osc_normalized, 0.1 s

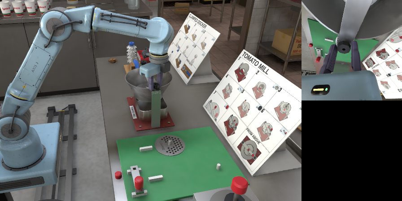R 604 -38 194, 0 0 -100, 85 53 0, 33. Base. Camera 381 -883 660, 19 83 -53, 98 -22 0

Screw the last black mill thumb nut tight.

[-0.017, 0.011, 0.000, 0.003, 0.000, 0.331, 0.07, 0.000, 0.000, 0.000]
